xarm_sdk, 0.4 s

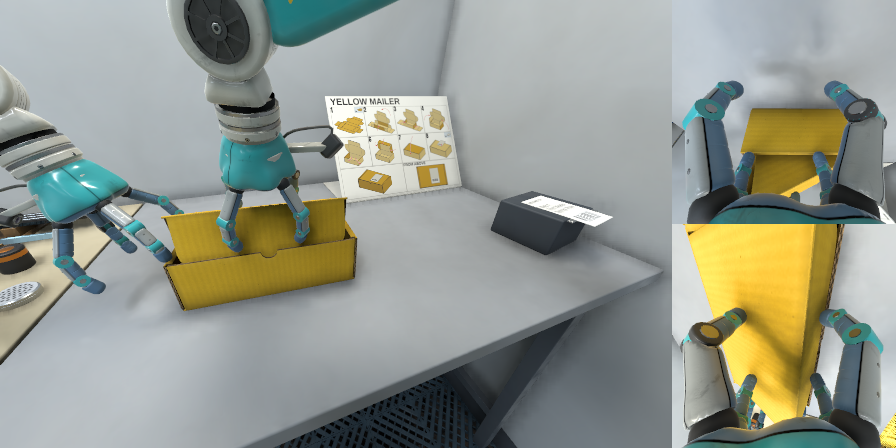R 463 98 932, 30 9 -95, -84 50 -21, 101, tips 0 -58 123, 56 0 123, 0 56 123, -58 0 123. L 437 271 895, 10 -34 -93, 50 83 -25, 112, tips 0 62 123, 62 0 123, 0 -63 123, -62 0 123. Base. Head 0 29. Camera 166 0 1085, 88 0 -48, 0 -100 0
right.set_servo_cartesian([462.8, 98.4, 932.2, -167.3, 12.8, -118.1])
right.set_gripper_position(682)
right.move_thumb(0.0, -58.1, 123.0)
right.move_index(55.9, 0.0, 123.0)
right.move_middle(0.0, 56.4, 123.1)
right.move_ring(-58.4, 0.0, 122.6)
left.set_servo_cartesian([437.0, 271.4, 894.8, -164.9, 14.5, 152.8])
left.set_gripper_position(752)
left.move_thumb(0.0, 61.8, 123.2)
left.move_index(61.7, 0.0, 122.9)
left.move_middle(0.0, -63.2, 122.8)
left.move_ring(-62.4, 0.0, 123.0)
base.move(0.0, 0.0, 0.0)
head.move(0.1, 28.7)

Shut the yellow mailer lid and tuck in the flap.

right.set_servo_cartesian([460.7, 98.2, 930.3, -167.9, 12.4, -118.3])
right.set_gripper_position(670)
right.move_thumb(0.0, -55.4, 123.0)
right.move_index(56.0, 0.0, 123.2)
right.move_middle(0.0, 56.8, 123.1)
right.move_ring(-55.8, 0.0, 123.9)
left.set_servo_cartesian([434.5, 273.3, 886.9, -166.7, 12.7, 152.4])
left.set_gripper_position(562)
left.move_thumb(0.0, 61.7, 123.3)
left.move_index(62.2, 0.0, 123.3)
left.move_middle(0.0, -35.6, 124.8)
left.move_ring(-47.8, 0.0, 124.9)
head.move(-0.1, 28.6)
